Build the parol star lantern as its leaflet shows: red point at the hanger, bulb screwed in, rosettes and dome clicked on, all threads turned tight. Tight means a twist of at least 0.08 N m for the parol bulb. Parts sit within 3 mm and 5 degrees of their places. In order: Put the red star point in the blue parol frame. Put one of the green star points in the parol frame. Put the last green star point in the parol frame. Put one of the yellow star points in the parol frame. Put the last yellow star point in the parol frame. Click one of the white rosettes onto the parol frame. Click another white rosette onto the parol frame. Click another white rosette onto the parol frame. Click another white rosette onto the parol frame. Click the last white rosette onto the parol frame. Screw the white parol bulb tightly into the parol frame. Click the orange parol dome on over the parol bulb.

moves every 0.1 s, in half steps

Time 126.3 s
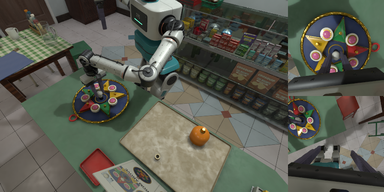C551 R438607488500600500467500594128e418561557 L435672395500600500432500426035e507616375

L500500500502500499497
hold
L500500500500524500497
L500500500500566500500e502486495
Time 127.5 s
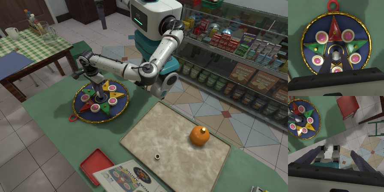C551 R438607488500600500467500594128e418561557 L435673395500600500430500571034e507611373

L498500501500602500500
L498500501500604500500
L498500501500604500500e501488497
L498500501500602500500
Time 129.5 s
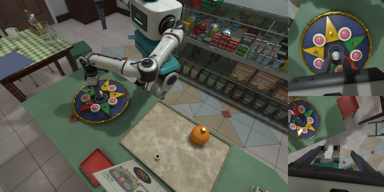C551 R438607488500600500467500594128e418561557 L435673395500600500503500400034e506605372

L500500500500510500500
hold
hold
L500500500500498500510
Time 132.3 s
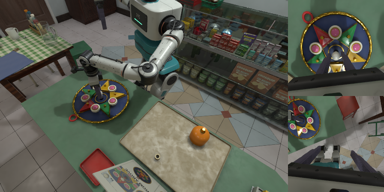C551 R438607488500600500467500594128e418561557 L435673395500600500463500593044e507610373

L500500500500396500500
L500502500500396500500
L500500500500398500500
L500500500500398500500e501506502
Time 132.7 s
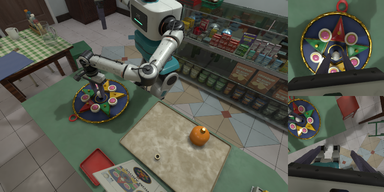C551 R438607488500600500467500594128e418561557 L435673395500600500408500539044e507613374

L500500500500396500500
L500498500500396500500
L500500500500396500500e501506502
L500502500500420500500
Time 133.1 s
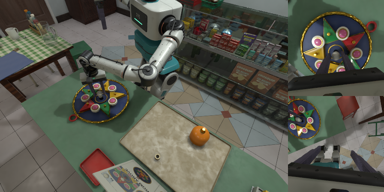C551 R438607488500600500467500594128e418561557 L435673395500600500407500463044e507614374

L500500500500462500500
hold
hold
L500500500500502500497
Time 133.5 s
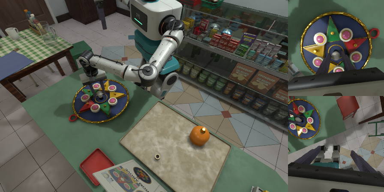C551 R438607488500600500467500594128e418561557 L435673395500600500411500455044e507614374

hold
hold
L500500500500500500497
hold
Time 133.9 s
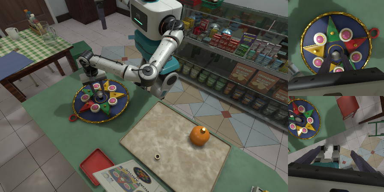C551 R438607488500600500467500594128e418561557 L435673395500600500411500455038e507614374

L500500500500500500497
hold
L500500500500500500497
hold
L500500500500500500497
L500500500500524500500
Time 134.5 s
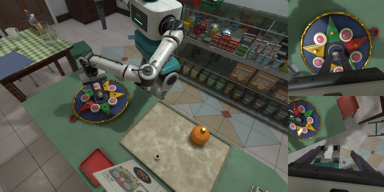C551 R438607488500600500467500594128e418561557 L435673395500600500411500455034e507614374

L500500500500568500500
L500500500500596500500
L500500500500604500500
L500500500500606500500e500486496
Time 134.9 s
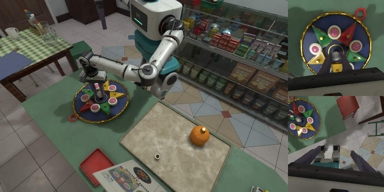C551 R438607488500600500467500594128e418561557 L435673395500600500402500518034e507613374

L500500500500606500500
L500500500500606500500
L500500500500606500500
L500500500500606500500
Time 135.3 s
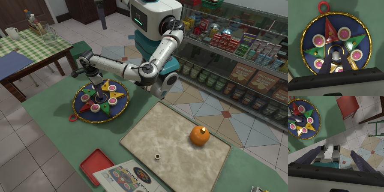C551 R438607488500600500467500594128e418561557 L435673395500600500445500584034e507611373

L500500500500606500500e501490497
L500500500500604500500
L500500500502604499500
L500500500500606500500e501490497
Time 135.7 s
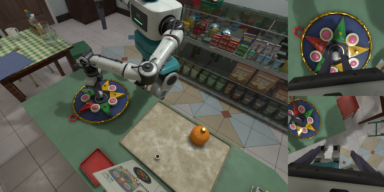C551 R438607488500600500467500594128e418561557 L435673395500600500523500597034e507610373

L500500500500606500500
L500500500500606500500
L500500500500606500500
L500500500500606500500e499490498
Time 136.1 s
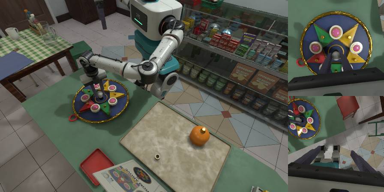C551 R438607488500600500467500594128e418561557 L435674395500600500586500550034e507608373

L500500500500606500500
L500500500500606500500
L500500500500606500500
L500500500500604500500e497488499
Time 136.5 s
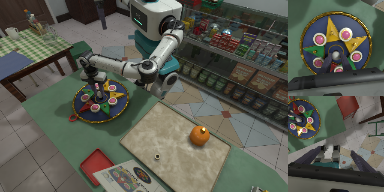C551 R438607488500600500467500594128e418561557 L435674395500600500596500472034e507607372

L500500500500604500500
L500500500500600500500
L500500500500592500500
L500500500500580500500
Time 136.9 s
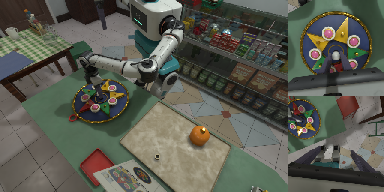C551 R438607488500600500467500594128e418561557 L435674395500600500550500414034e507605372

L500500500500570500500
L500500500500562500500
L500500500500550500500
L500500500500534500500
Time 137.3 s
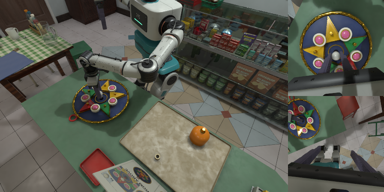C551 R438607488500600500467500594128e418561557 L435674395500600500507500400034e507605372

L500500500500516500500
hold
hold
L500500500500502500516
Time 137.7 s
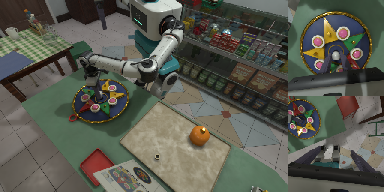C551 R438607488500600500467500594128e418561557 L435674395500600500500500400034e507605372

hold
hold
hold
hold
hold
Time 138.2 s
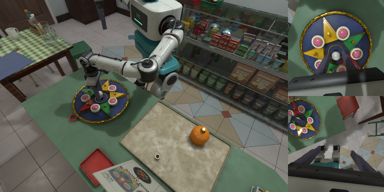C551 R438607488500600500467500594128e418561557 L435674395500600500499500400050e507605372

L500486500500500500490
L500460500e501478497
L517446493500494500500e512468489
L545450478500484500500
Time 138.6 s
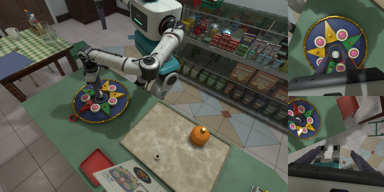C551 R438607488500600500467500594128e418561557 L438665394500600499503499400044e508601371

L572464465502476499500
L586480458502472499500
L591490457502468499500
L591494457501466497500
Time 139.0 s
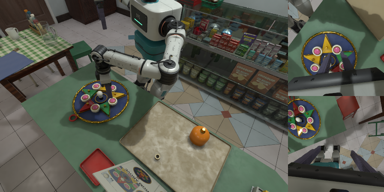C551 R438607488500600500467500594128e418562557 L457661385499600500525500403040e526599363

L589494458501466497500
L585494460501464497500
L584496461501464497500
L581496460499466498500
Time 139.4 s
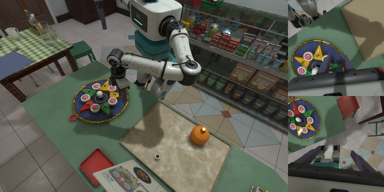C551 R438607488500600500467500594128e418562557 L476660376500600500550500414040e547599361

L579494461500466500500e586486508
L580494463502464499500
L582494462501464497500
L581494460499466498500
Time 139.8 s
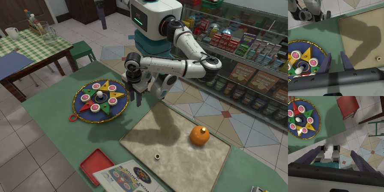C551 R438607488500600500467500594128e418561557 L494658367500600500572500431040e567596364

L581494460499466498500
L579494461500464500500
L579494461500464500500
L582494462501464497500
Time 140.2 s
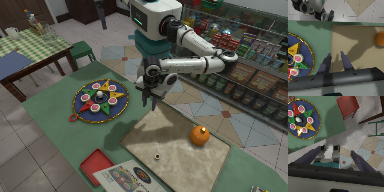C551 R438607488500600500467500594128e418561557 L512657359499600500588501453040e584593371

L582494462501464497500e559496536
L581494460500466500500e557498542
L581494460500466500500e552498542
L581494460499464498500
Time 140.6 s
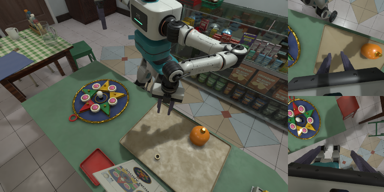C551 R438607488500600500467500594128e418561557 L530655350499600500598501479040e597592381

L579494461499464498500
L579494461499466498500
L581494460499466498500
L582494462500464500500
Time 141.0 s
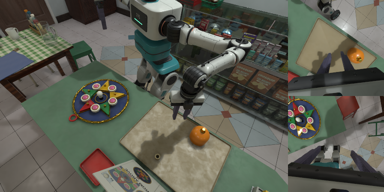C551 R438607488500600500467500594128e418561557 L548654341500600500600500506040e605591389

L582494462500464500500
L581494460499464498500e516500521
L579496461499466498500e509502513
L577498462499466498500e508502511
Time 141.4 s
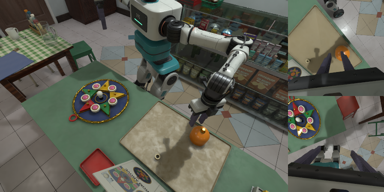C551 R438607488500600500467500594128e418561557 L566653333500600500595500533040e609591394

L563502470499472498500
L541514480499482498500
L521516489499490498500
L507508496
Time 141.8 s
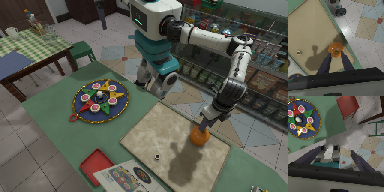C551 R438607488500600500467500594128e418561557 L574655329500600500590500545040e609591395

hold
L500500500
hold
L500508500
L500522500
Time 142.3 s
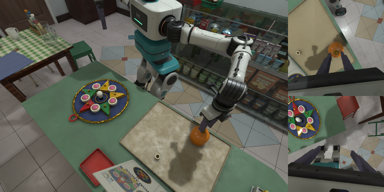C551 R438607488500600500467500594128e418561557 L574656329500600500590500544040e609591395

L500528500
L500526500
L499518498
L499512498
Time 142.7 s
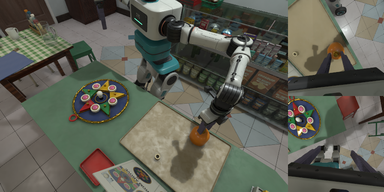C551 R438607488500600500467500594128e418561557 L574661329500600500590500544040e609591395

L500506500
hold
hold
L500500500500500500460
hold
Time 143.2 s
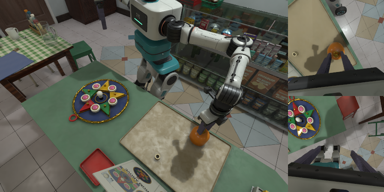C551 R438607488500600500467500594128e418561557 L574662329500600500590500544040e609591395

hold
hold
hold
hold
L500494500
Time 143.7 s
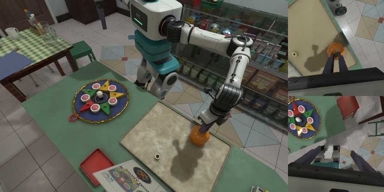C551 R438607488500600500467500594128e418561557 L574662329500600500590500544016e609591395

L500470500
L496446502
L477432512
L453430523e493498490
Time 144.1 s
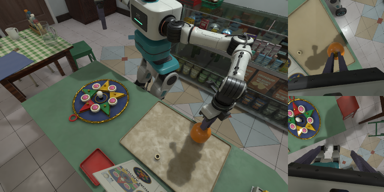C551 R438607488500600500467500594128e418561557 L572652330500600500590500545016e609590395

L428452535e489504483
L411478542
L404492545
L401496547
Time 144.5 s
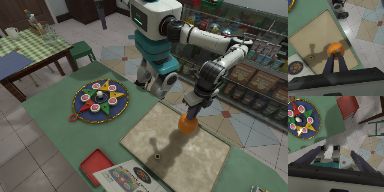C551 R438607488500600500467500594128e418561557 L554645339501600499590500544016e606590391

L401496547
L402496546
L402496546
L402496546
